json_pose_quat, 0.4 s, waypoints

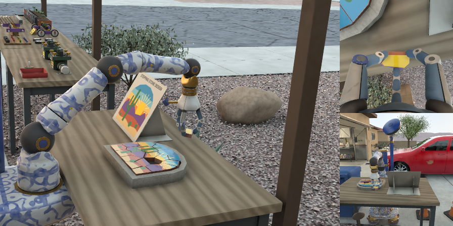R 642 51 83, 0 0 -100, 73 68 0, 47, tips 0 -29 146, 28 16 146, -28 17 147. Base. Camera -183 -1535 709, 41 86 -30, 91 -41 6
{"arm": {"position": [0.642, 0.051, 0.083], "rotation": [0.002, 0.400, 0.917, 0.000], "gripper": 0.047, "thumb": [0.000, -0.029, 0.146], "index": [0.028, 0.016, 0.146], "middle": [-0.028, 0.017, 0.147]}, "base": [0.000, 0.000, 0.000]}

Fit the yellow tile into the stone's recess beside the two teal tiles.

{"arm": {"position": [0.616, 0.032, 0.083], "rotation": [-0.002, 0.541, 0.841, 0.001], "gripper": 0.032, "thumb": [0.000, -0.013, 0.140], "index": [0.005, 0.005, 0.136], "middle": [-0.005, 0.005, 0.136]}}
